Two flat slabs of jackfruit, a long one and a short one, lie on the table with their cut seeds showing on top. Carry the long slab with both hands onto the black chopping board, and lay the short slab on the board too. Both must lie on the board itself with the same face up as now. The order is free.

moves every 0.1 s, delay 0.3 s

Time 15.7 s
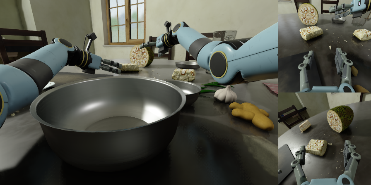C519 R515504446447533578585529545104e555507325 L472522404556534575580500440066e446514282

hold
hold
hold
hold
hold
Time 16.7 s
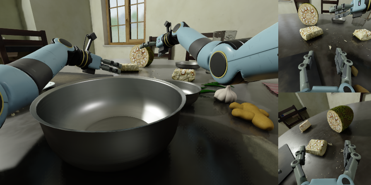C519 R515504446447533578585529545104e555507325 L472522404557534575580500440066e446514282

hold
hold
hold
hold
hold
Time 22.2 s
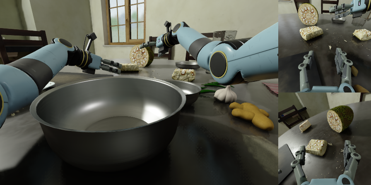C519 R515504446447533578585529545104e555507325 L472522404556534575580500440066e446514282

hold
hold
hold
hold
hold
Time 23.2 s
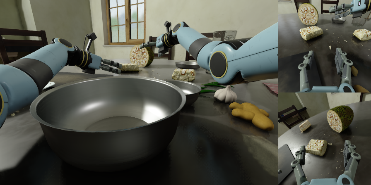C519 R515504446447533578585529545104e555507325 L472522404556534575580500440066e446514282

hold
hold
hold
hold
hold
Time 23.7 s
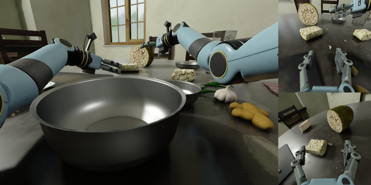C519 R515504446447533578585529545104e555507325 L472522404557534575580500440066e446514282

hold
hold
hold
hold
hold
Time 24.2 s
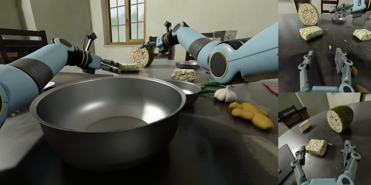C519 R515504446447533578585529545104e555507325 L472522404557534575580500440066e446514282

hold
hold
hold
hold
hold
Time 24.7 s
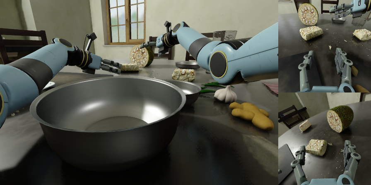C519 R515504446447533578585529545104e555507325 L472522404557534575580500440066e446514282

hold
hold
hold
hold
hold
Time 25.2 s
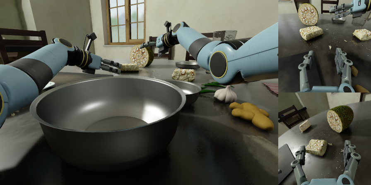C519 R515504446447533578585529545104e555507325 L472522404557534575580500440066e446514282

hold
hold
hold
hold
hold
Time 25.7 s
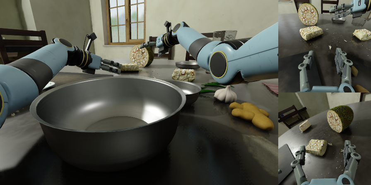C519 R515504446447533578585529545104e555507325 L472522404557534575580500440066e446514282

hold
hold
hold
hold
hold
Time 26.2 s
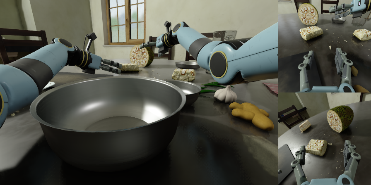C519 R515504446447533578585529545104e555507325 L472522404557534575580500440066e446514282

hold
hold
hold
hold
hold
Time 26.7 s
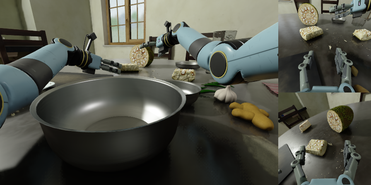C519 R515504446447533578585529545104e555507325 L472522404557534575580500440066e446514282

hold
hold
hold
hold
hold
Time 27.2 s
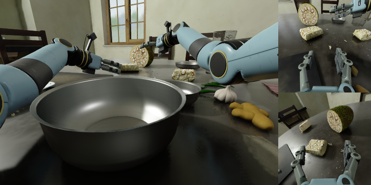C519 R515504446447533578585529545104e555507325 L472522404556534575580500440066e446514282

hold
hold
hold
hold
hold
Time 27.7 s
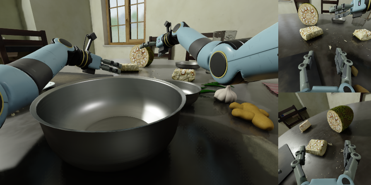C519 R515504446447533578585529545104e555507325 L472522404557534575580500440066e446514282

hold
hold
hold
hold
hold
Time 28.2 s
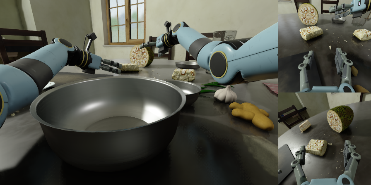C519 R515504446447533578585529545104e555507325 L472522404556534575580500440066e446514282

hold
hold
hold
hold
hold
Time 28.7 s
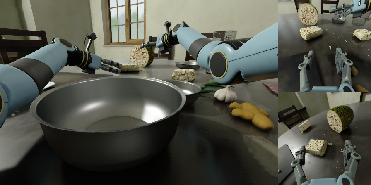C519 R515504446447533578585529545104e555507325 L472522404557534575580500440066e446514282

hold
hold
hold
hold
hold
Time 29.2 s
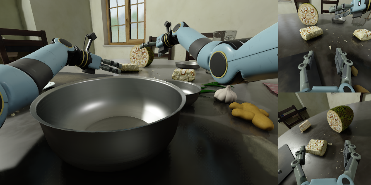C519 R515504446447533578585529545104e555507325 L472522404557534575580500440066e446514282

hold
hold
hold
hold
hold
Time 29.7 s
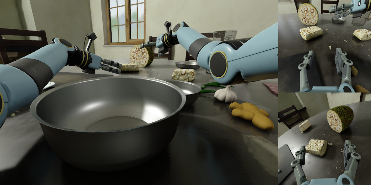C519 R515504446447533578585529545104e555507325 L472522404557534575580500440066e446514282

hold
hold
hold
hold
hold
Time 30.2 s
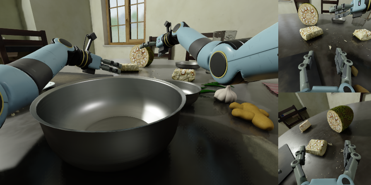C519 R515504446447533578585529545104e555507325 L472522404557534575580500440066e446514282

hold
hold
hold
hold
hold
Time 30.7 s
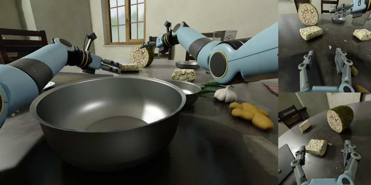C519 R515504446447533578585529545104e555507325 L472522404557534575580500440066e446514282

hold
hold
hold
hold
hold
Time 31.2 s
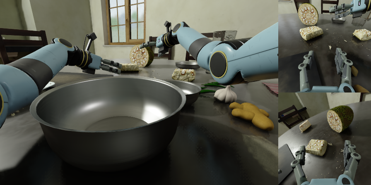C519 R515504446447533578585529545104e555507325 L472522404556534575580500440066e446514282

hold
hold
hold
hold
hold
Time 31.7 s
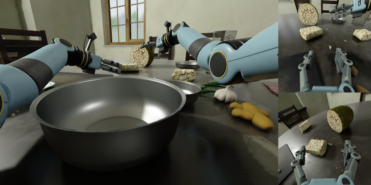C519 R515504446447533578585529545104e555507325 L472522404556534575580500440066e446514282

hold
hold
hold
hold
hold
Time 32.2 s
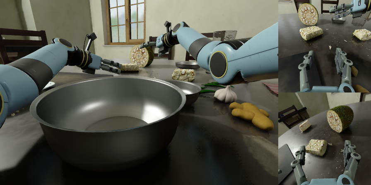C519 R515504446447533578585529545104e555507325 L472522404557534575580500440066e446514282

hold
hold
hold
hold
hold
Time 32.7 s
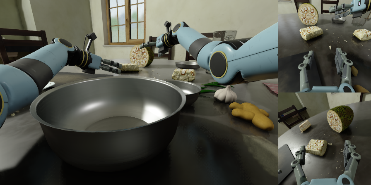C519 R515504446447533578585529545104e555507325 L472522404556534575580500440066e446514282

hold
hold
hold
hold
hold
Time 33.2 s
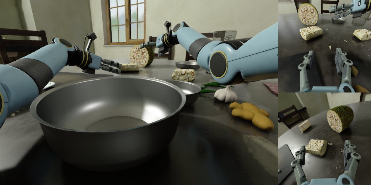C519 R515504446447533578585529545104e555507325 L472522404556534575580500440066e446514282

hold
hold
hold
hold
hold
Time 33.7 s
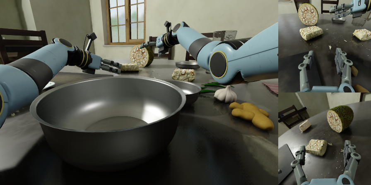C519 R515504446447533578585529545104e555507325 L472522404556534575580500440066e446514282

hold
hold
hold
hold
hold
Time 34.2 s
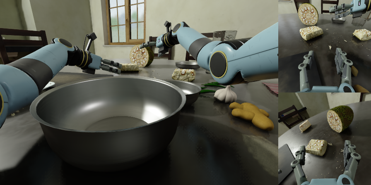C519 R515504446447533578585529545104e555507325 L472522404557534575580500440066e446514282

hold
hold
hold
hold
hold
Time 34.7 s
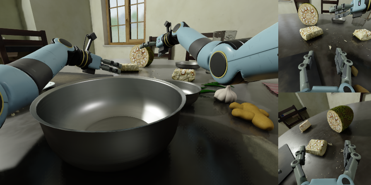C519 R515504446447533578585529545104e555507325 L472522404557534575580500440066e446514282

hold
hold
hold
hold
hold
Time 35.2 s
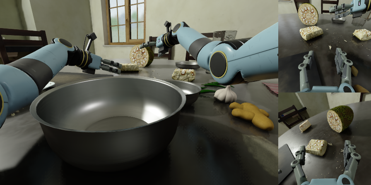C519 R515504446447533578585529545104e555507325 L472522404557534575580500440066e446514282

hold
hold
hold
hold
hold
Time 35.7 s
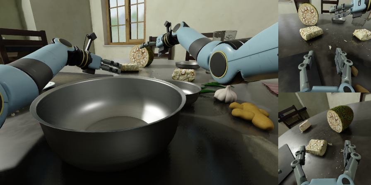C519 R515504446447533578585529545104e555507325 L472522404557534575580500440066e446514282

hold
hold
hold
hold
hold
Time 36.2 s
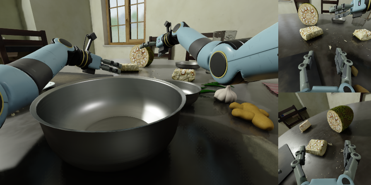C519 R515504446447533578585529545104e555507325 L472522404557534575580500440066e446514282

hold
hold
hold
hold
hold
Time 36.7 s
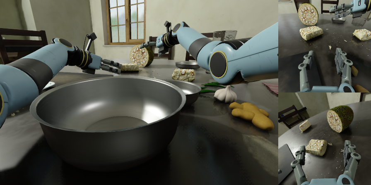C519 R515504446447533578585529545104e555507325 L472522404557534575580500440066e446514282

hold
hold
hold
hold
hold
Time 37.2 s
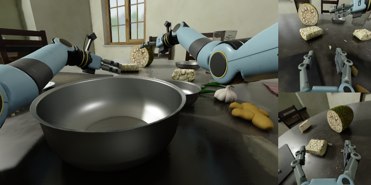C519 R515504446447533578585529545104e555507325 L472522404557534575580500440066e446514282

hold
hold
hold
hold
hold
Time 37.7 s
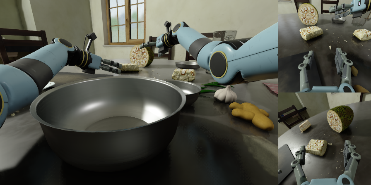C519 R515504446447533578585529545104e555507325 L472522404557534575580500440066e446514282

hold
hold
hold
hold
hold
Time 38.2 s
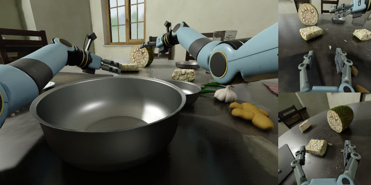C519 R515504446447533578585529545104e555507325 L472522404557534575580500440066e446514282

hold
hold
hold
hold
hold
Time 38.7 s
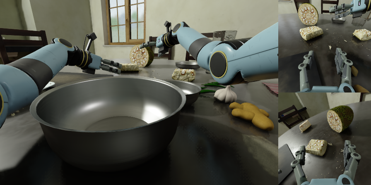C519 R515504446447533578585529545104e555507325 L472522404557534575580500440066e446514282

hold
hold
hold
hold
hold
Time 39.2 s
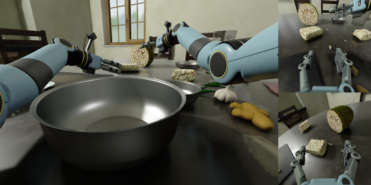C519 R515504446447533578585529545104e555507325 L472522404557534575580500440066e446514282

hold
hold
hold
hold
hold
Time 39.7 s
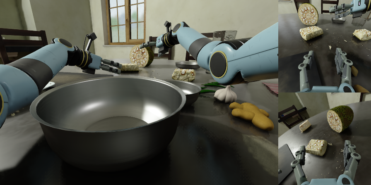C519 R515504446447533578585529545104e555507325 L472522404557534575580500440066e446514282

hold
hold
hold
hold
hold
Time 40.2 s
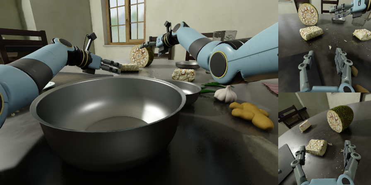C519 R515504446447533578585529545104e555507325 L472522404557534575580500440066e446514282

hold
hold
hold
hold
hold
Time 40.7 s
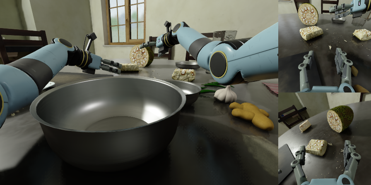C519 R515504446447533578585529545104e555507325 L472522404557534575580500440066e446514282

hold
hold
hold
hold
hold
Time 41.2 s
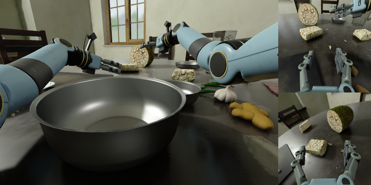C519 R515504446447533578585529545104e555507325 L472522404557534575580500440066e446514282

hold
hold
hold
hold
hold
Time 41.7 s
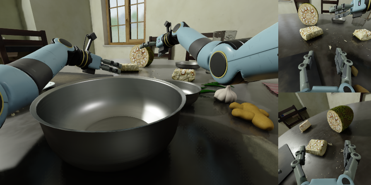C519 R515504446447533578585529545104e555507325 L472522404556534575580500440066e446514282

hold
hold
hold
hold
R500499499501500501460
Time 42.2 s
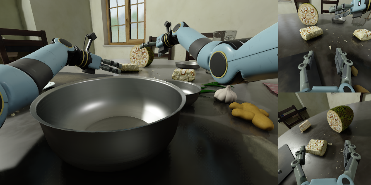C519 R515504446447533578585529545104e555507325 L472522404556534575580500440066e446514282

R497500500501500501460
R492501501501501502460
R484502502502502503467
R478505502503503504500
R472507503504504505500
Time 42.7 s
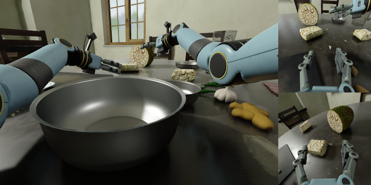C519 R514505447447532579584530545089e555507325 L472522404556534575580500440066e446514282

R470508504504505506500
R471508504504505506500
R473507503503505505500
R477508502503504503500
R481508502502504502500
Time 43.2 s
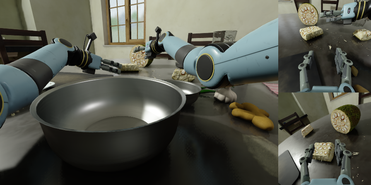C519 R499509449451521584584535541063e545508323 L472522404556534575580500440066e446514282

R486508502502503501500
R488505501502502501500
R492504501
R495503500500501500500
R498500500500501500500
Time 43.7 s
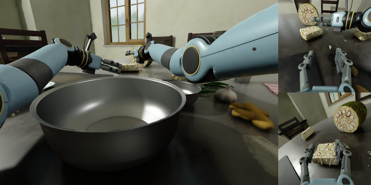C519 R490513450455516588585537537063e538505323 L472522404556534575580500440066e446514282

hold
hold
hold
hold
hold
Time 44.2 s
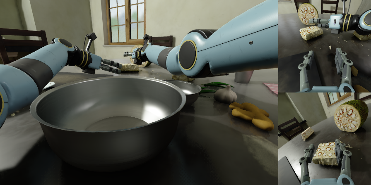C519 R488514450456515589586537536063e536503323 L472522404556534575580500440066e446514282

hold
hold
hold
hold
hold
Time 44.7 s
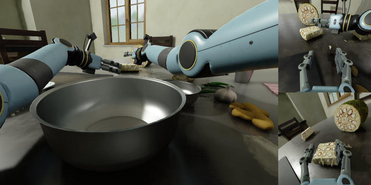C519 R488514450456515589586537536063e536503323 L472522404557534575580500440066e446514282

hold
hold
hold
hold
hold
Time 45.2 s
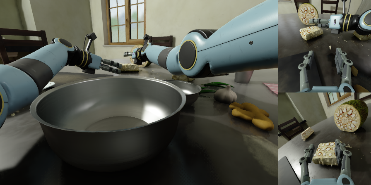C519 R488514450456515589586537536063e536503323 L472522404556534575580500440066e446514282

hold
hold
hold
hold
hold
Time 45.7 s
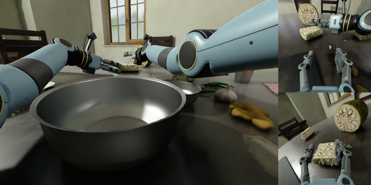C519 R488514450456515589586537536063e536503323 L472522404556534575580500440066e446514282

hold
hold
hold
hold
hold
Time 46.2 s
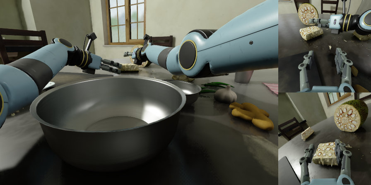C519 R488514450456515589586537536063e536503323 L472522404557534575580500440066e446514282

hold
hold
hold
hold
hold
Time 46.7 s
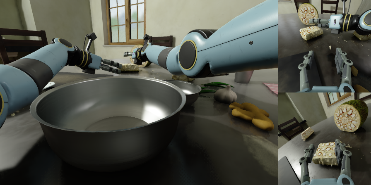C519 R488514450456515589586537536063e536503323 L472522404557534575580500440066e446514282

hold
hold
hold
hold
hold
